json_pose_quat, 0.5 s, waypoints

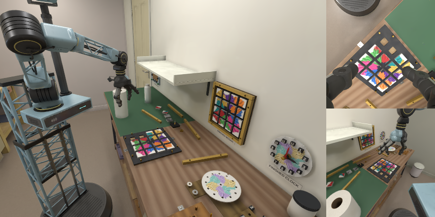R 443 267 1307, 1 6 -100, -5 100 6, 78, tips 0 -52 176, 30 124 157, 0 49 178, -30 124 157. Base. Camera 1124 -570 1734, -39 82 -42, 90 43 1
{"arm": {"position": [0.443, 0.267, 1.307], "rotation": [0.006, -0.024, 0.999, 0.030], "gripper": 0.078, "thumb": [0.000, -0.052, 0.176], "index": [0.030, 0.124, 0.157], "middle": [0.000, 0.049, 0.178], "ring": [-0.030, 0.124, 0.157]}, "base": [0.000, 0.000, 0.000]}

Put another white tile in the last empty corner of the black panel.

{"arm": {"position": [0.443, 0.268, 1.307], "gripper": 0.079, "index": [0.030, 0.124, 0.158], "middle": [0.000, 0.050, 0.178]}, "base": [0.044, 0.006, 0.296]}
